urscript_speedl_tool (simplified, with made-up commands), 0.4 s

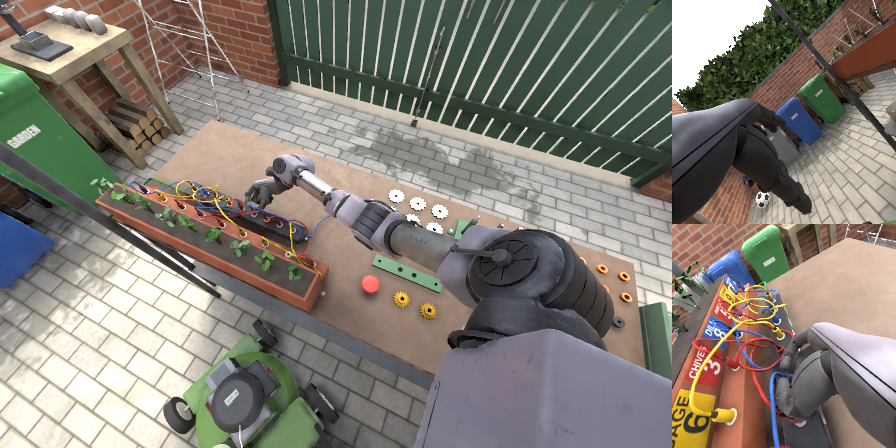R -276 721 466, -47 54 -69, -65 32 69, 4, tips 16 33 108, 22 60 110, 5 44 71, -11 42 64, -27 38 58. L -375 644 -237, -50 83 24, 66 54 -52, 96, tips 15 12 123, 26 -105 124, 5 -106 125, -16 -106 122, -40 -102 103. Base. Head -63 60. Camera 782, 0 87 50, 100 0 0

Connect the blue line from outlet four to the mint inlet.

right: speedl(in_tool([-0.033, -0.086, -0.154, -0.20, -0.57, 0.15]), a=5)
right: rq_move(242)
right: set_thumb([0.000, 0.000, 0.000])
right: set_index([0.000, 0.000, 0.000])
right: set_middle([0.000, 0.000, 0.003])
right: set_ring([0.000, -0.002, 0.001])
right: set_little([0.000, 0.000, 0.000])
left: speedl(in_tool([0.000, 0.000, 0.000, 0.00, 0.00, 0.00]), a=5)
left: rq_move(0)
left: set_thumb([0.000, 0.000, 0.000])
left: set_index([0.000, 0.000, 0.000])
left: set_middle([0.000, 0.000, 0.000])
left: set_ring([0.000, 0.000, 0.000])
left: set_little([0.000, 0.000, 0.000])
set_base([0.000, 0.000, 0.000])
set_head([0.00, 0.00])
